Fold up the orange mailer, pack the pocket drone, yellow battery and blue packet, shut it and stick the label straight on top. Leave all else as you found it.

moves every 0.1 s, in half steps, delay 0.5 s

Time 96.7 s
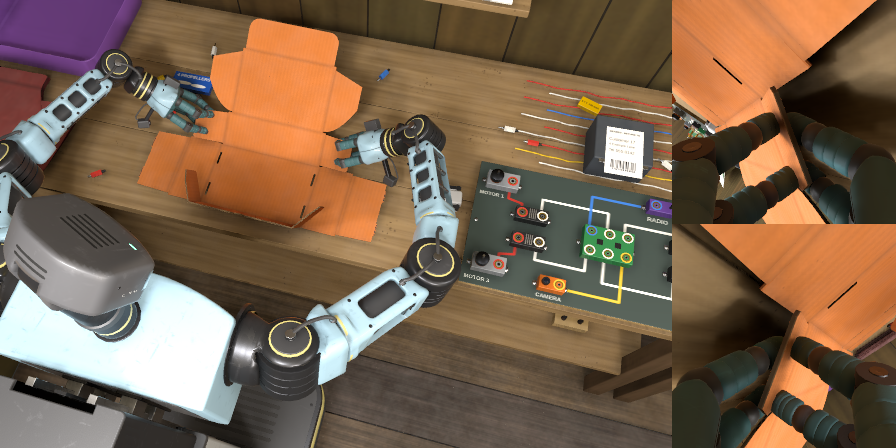C566 R490784417424561524443456431000t520496630i519510632m481498625r481487632e527735330 L414784439576561480488544589000t519505629i519491631m481503625r481515632e337739383

R489498485595422466500t499522485i500463471m500485493r500542469 L501496481599578478500t499478486i500536472m500515493r500458470
R489502483585430468500 L502500479591570481500
R489506483577438472500t499523485i500465472m500485494r500541469 L502504479582562482500
R491512484565446476500 L501508481568554485500
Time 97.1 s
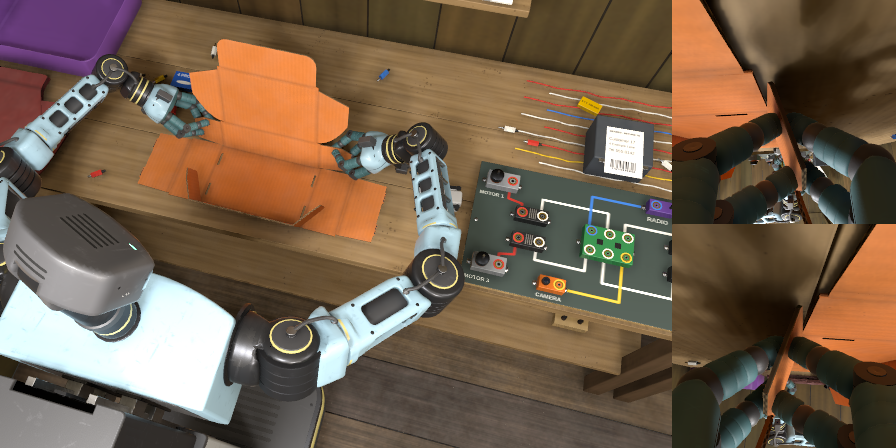C566 R490785414423559523482516403000t520495630i519509631m481498625r481487632e528738326 L412785437577560478537485592000t519506630i519493631m481503625r481514632e335741381

R494516487555456480500 L500512483556544487500i500534473m500514492r500457468
R497516492535470488500t499523485i500466475m500477481r500541471 L500512489537530493500
Lt500479487m500512493
hold
